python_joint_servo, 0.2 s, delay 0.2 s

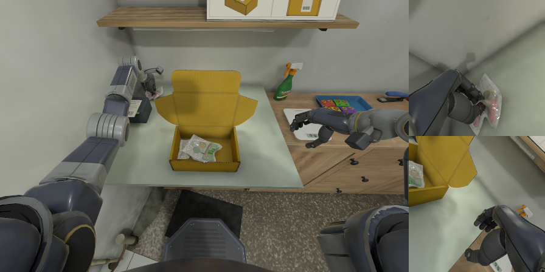R joints 87 61 -54 121 82 -90 -4, 368 -306 147, 12 5 -99, 90 42 14, 52, tips 15 14 124, 21 80 125, 4 80 125, -13 81 122, -27 80 112. L joints 12 77 -20 17 20 -55 -2, 756 298 36, 4 0 -100, -100 -9 -4, 0, tips 14 -33 123, 22 -47 125, 4 -49 126, -13 -48 122, -28 -49 109. Torso joints 503. Base. Camera 74 1 512, 62 1 -79, 2 -100 0
right.servo_j([1.515, 1.061, -0.937, 2.111, 1.424, -1.579, -0.065])
right.gripper.move(0.052)
right.move_thumb(0.015, 0.014, 0.124)
right.move_index(0.021, 0.080, 0.125)
right.move_middle(0.004, 0.080, 0.125)
right.move_ring(-0.013, 0.081, 0.122)
right.move_little(-0.027, 0.080, 0.112)
left.servo_j([0.211, 1.340, -0.350, 0.300, 0.357, -0.960, -0.029])
left.gripper.move(0.000)
left.move_thumb(0.014, -0.033, 0.123)
left.move_index(0.022, -0.047, 0.125)
left.move_middle(0.004, -0.049, 0.126)
left.move_ring(-0.013, -0.048, 0.122)
left.move_little(-0.028, -0.049, 0.109)
torso.move(0.503)
base.move(0.000, 0.000, 0.000)

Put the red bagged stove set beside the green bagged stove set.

right.move_index(0.021, 0.081, 0.125)
right.move_little(-0.028, 0.083, 0.109)
left.servo_j([0.231, 1.370, -0.344, 0.476, 0.356, -1.184, -0.016])
left.move_thumb(0.019, -0.065, 0.109)
left.move_index(0.018, -0.028, 0.115)
left.move_middle(0.005, -0.037, 0.120)
left.move_ring(-0.013, -0.047, 0.122)
